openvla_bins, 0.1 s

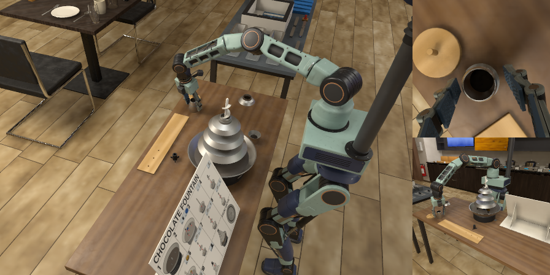R -65 -171 1659, 17 54 82, 74 48 -47, 68. Base. Camera 1777, 4 -72 -69

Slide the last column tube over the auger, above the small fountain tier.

128 129 128 128 128 128 126 128 128 128
